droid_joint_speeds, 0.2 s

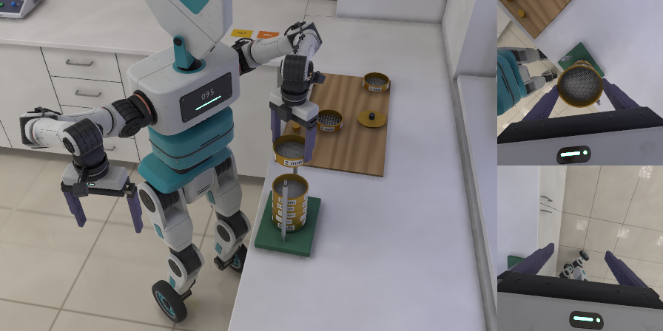R joints 158 59 -136 71 -67 115 -124, 398 -502 353, 0 0 -100, -79 -62 0, 128. L joints 123 5 -96 60 121 -105 -31, 484 21 318, -1 1 -100, 100 5 -1, 104. Torso joints 392. Base. Camera 1216 -794 1265, -55 49 -68, 68 73 -3

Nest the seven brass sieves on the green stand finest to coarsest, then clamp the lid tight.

[0.00, -0.02, 0.00, -0.02, 0.01, 0.01, -0.01, 0.00, -0.23, 0.09, -0.12, 0.38, -0.11, 0.36, 0.17, 0.27, -0.007, 0.000, 0.000, 0.00]
